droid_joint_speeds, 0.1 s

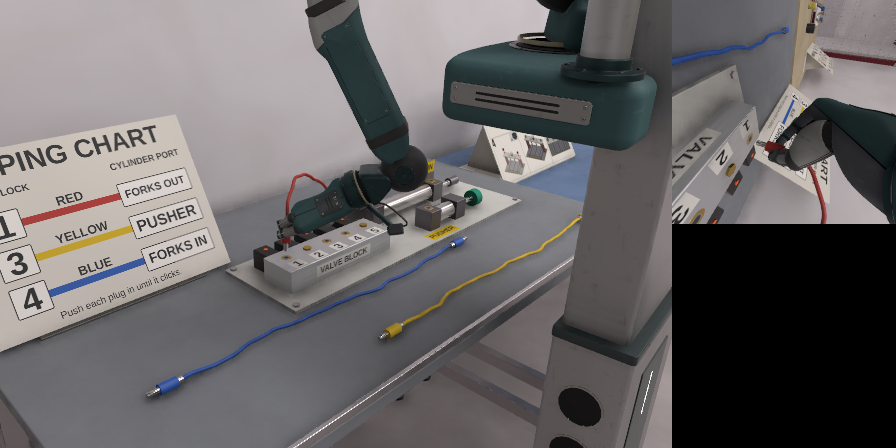R joints -36 78 129 -90 -65, 405 217 954, 80 -10 -59, 14 99 2, 4, tips 16 33 125, 16 57 125, 7 45 62. Torso joints 900. Base. Camera -290 907 1403, 59 -70 -41, -76 -65 1

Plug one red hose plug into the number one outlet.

[-0.02, 0.05, -0.06, 0.07, 0.08, 1.00, 0.000, 0.000, 0.000, 0.000, 0.000, 0.000, 0.000, 0.000, 0.000, -0.001, 0.000, 0.000, 0.00]
